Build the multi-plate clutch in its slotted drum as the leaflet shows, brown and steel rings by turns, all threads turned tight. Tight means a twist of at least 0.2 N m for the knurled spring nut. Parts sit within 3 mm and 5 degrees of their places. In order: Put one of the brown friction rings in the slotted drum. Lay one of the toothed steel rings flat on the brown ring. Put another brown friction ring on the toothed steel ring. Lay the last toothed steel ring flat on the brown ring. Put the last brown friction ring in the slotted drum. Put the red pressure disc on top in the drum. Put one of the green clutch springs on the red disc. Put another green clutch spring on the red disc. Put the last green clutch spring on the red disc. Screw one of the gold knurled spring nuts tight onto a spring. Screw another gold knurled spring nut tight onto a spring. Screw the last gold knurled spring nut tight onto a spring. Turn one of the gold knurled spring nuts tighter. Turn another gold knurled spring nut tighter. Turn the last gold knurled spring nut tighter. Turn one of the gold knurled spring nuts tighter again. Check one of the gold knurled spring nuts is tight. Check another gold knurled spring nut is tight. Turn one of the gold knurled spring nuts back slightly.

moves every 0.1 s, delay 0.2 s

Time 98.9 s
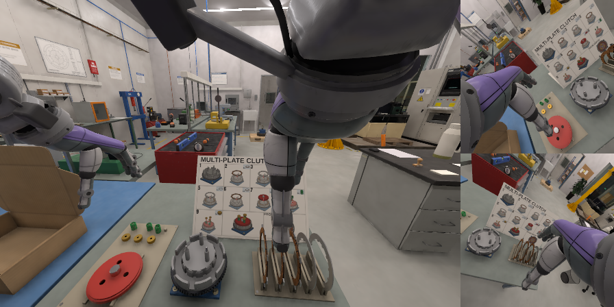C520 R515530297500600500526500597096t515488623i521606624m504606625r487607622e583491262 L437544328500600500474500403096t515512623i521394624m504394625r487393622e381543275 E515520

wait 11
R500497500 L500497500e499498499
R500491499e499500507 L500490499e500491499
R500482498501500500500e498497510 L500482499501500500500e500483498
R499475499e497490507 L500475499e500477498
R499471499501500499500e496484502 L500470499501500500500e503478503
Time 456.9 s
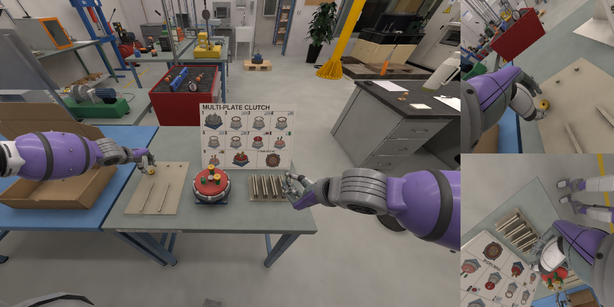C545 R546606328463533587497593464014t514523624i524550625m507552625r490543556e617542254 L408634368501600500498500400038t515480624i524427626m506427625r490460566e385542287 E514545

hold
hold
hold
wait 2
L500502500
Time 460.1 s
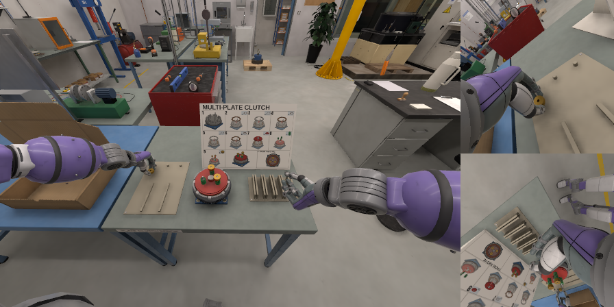C545 R546606328463533587497593464014t514523624i524550625m507552625r490543556e617542254 L408638368500600500498500400019t515471624i524437626m507437625r490459561e387544289 E514545

L530466489500489500500t501486496i499507498r500499497
L537467485499486500500
L543467484499484500500
L545468482500484500500r500499498
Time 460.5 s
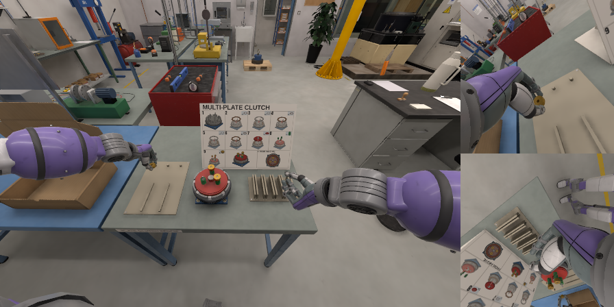C545 R546606328463532587497593464014t514523624i524550625m507552625r490543556e617542254 L417624364500600500510500401019t515471624i524438625m506438625r490459558e384540285 E514545

L547472482500484500500
L548479482499485500500e519499529
L551486481499485500500e525500536
L552494480499486501500e532503540
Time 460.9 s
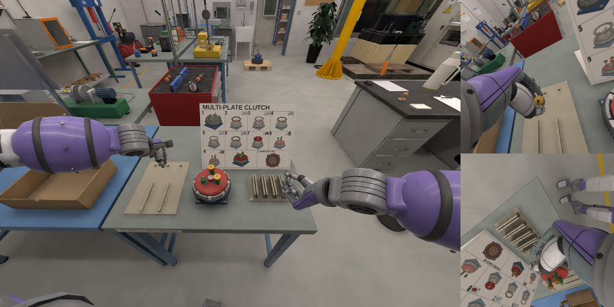C545 R546606328463533587497593464014t514523624i524550625m507552625r490543556e617542254 L436612357500600501533500406019t515471624i524438625m506438625r490458556e385539288 E514545

L555499478499486500500e540507543
L556501479500487500500
L550503481499488500500
L543503483499490500500
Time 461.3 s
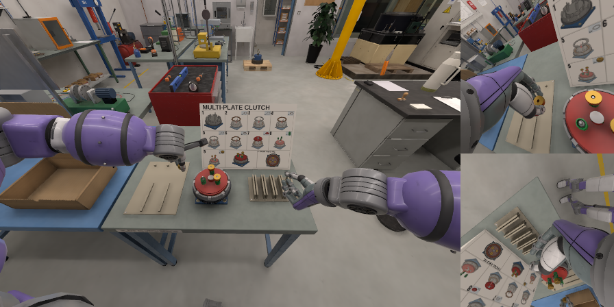C545 R546606328463533587497593464014t514523624i524550625m507552625r490543556e617542254 L457609348500600500551500414019t515471624i524438625m506438625r490458556e398540303 E514545

L531504487499492500500
L518504493
L509503497500498500500
hold
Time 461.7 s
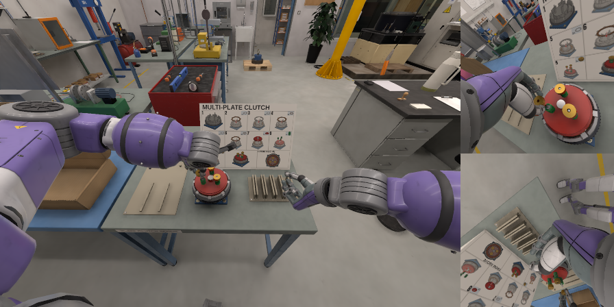C545 R546606328463533587497593464014t514523624i524550625m507552625r490543556e617542254 L472610341500600500562500422019t515471624i524438625m506438625r490458556e414545315 E514545

hold
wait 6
L500501500
L500503500
L500505500
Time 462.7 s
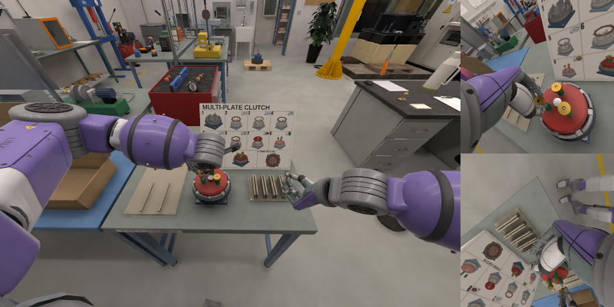C545 R546606328463533587497593464014t514523624i524550625m507552625r490543556e617542254 L474611341500600500563500422019t515471624i524438625m506438625r490458556e417546316 E514545

L500505500e502499501
L500505500
L500505500
L500505499
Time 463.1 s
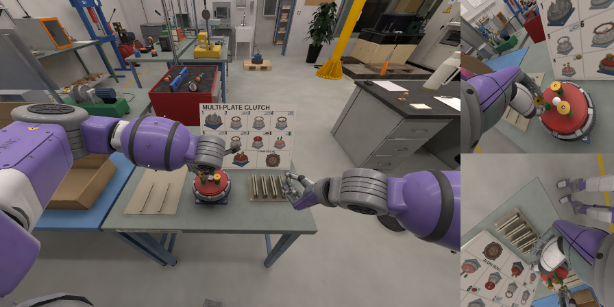C545 R546606328463533587497593464014t514523624i524550625m507552625r490543556e617542254 L474613341500600500563500422019t515471624i524438625m506438625r490458556e417546316 E514545

L500503500
hold
hold
L500500499
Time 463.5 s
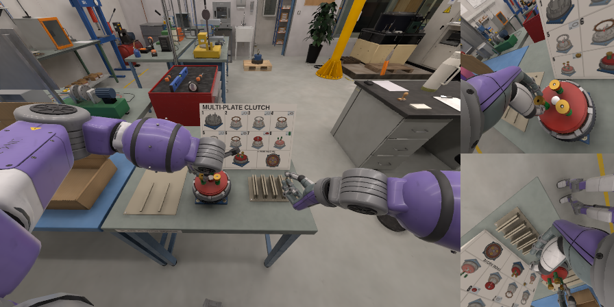C545 R546606328463533587497593464014t514523624i524550625m507552625r490543556e617542254 L474615341500600500563500422019t515471624i524437625m506438625r490458556e418547316 E514545

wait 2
L500500500500522500500t501482495i498511497m500508497r500499500
L500500500500544500500t501481494e467486483
L500500499500556500500m500509497
L500500499500557500500
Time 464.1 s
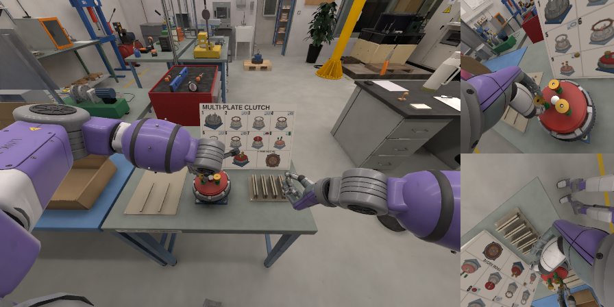C545 R546606328463533587497593464014t514523624i524550625m507552625r490543556e617542254 L474615341500600500555500416018t515471624i524438625m506438625r490457556e415546315 E514545

L500500499500557500500e461485468
L500500499499555499500
L500500499499549499500
L500501499499543499500e490483491
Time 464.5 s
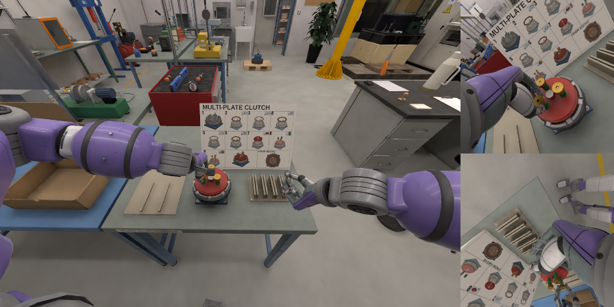C545 R546606328463533587497593464014t514523624i524550625m507552625r490543556e617542254 L474615341499600500478500402018t515470624i524438626m506437625r490457556e399540304 E514545

L500500499499539499500
L500500499500533499500
L500500499500528499500
L499500500500524500500
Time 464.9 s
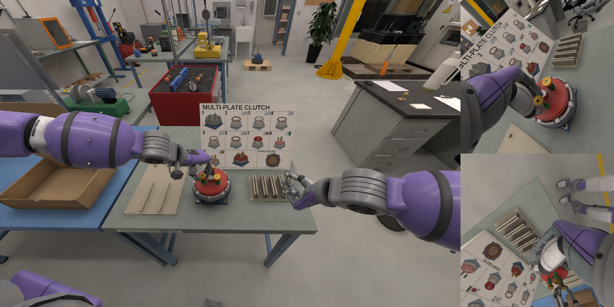C545 R546606328463533587497593464014t514523624i524550625m507552625r490543556e617542254 L474615341499600500424499435018t515470624i524438626m506437625r490457556e394533299 E514545

L500500500500524501500e505501505
L500500500500528501500e502517502
L500500500499533500500e503525503
L500500500499537499500
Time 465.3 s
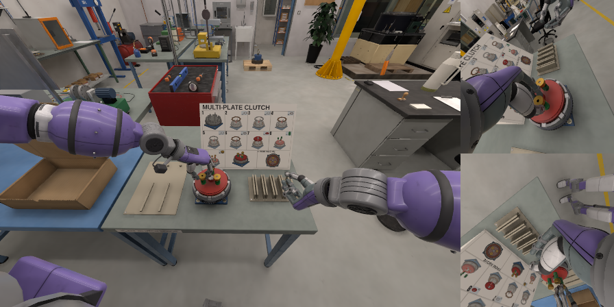C545 R546606328463533587497593464014t514523624i524550625m507552625r490543556e617542254 L474615341499600500405499467018t515470624i524438626m506438625r490457556e396529302 E514545

L500500499500543500500
L500500499500551500500
L500500499500555500500
L500500499500555500500e541505528
